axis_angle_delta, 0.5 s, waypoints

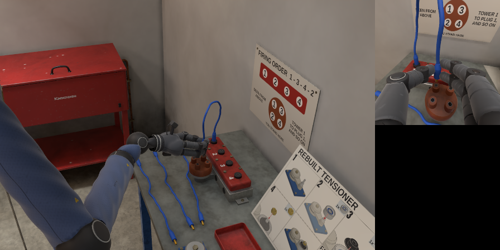R 797 -181 1016, 95 6 -31, 6 -100 2, 8, tips 0 -16 176, 15 13 178, -15 15 178. Base. Camera 231 -1244 1865, 36 76 -54, 90 -43 1

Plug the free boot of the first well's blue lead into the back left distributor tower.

position: 0.1 0.0 -1.8; rotation: 0.36 0.71 -0.61 0.8; gripper: 0.0; thumb: 0.0 1.9 -0.8; index: 0.0 -1.5 -0.5; middle: 0.0 -1.5 -0.6
base: 0.0 0.0 0.0
